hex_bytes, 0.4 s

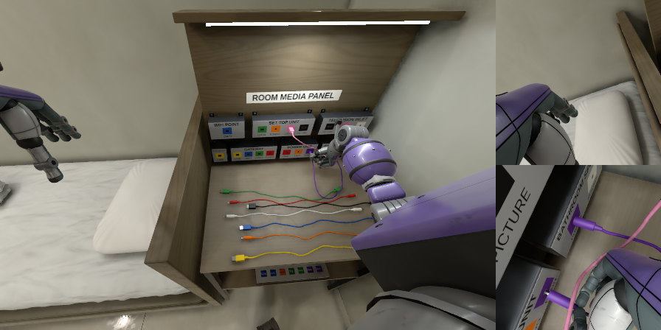R 283 518 538, -70 64 32, 70 71 11, 0, tips 17 39 107, 19 55 108, 7 43 74, -10 40 66. L -320 189 216, 0 100 0, 45 0 -89, 96, tips 15 12 123, 21 -106 124, 4 -106 125, -13 -107 122. Base. Head -27 46. Camera 1376, 0 72 70, 100 0 0

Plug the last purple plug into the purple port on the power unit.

800800800800800800FE681B88479A81D7687A68017FD7D58008007D8800800800800800800000800800800800800800800800800800800800800800800800800
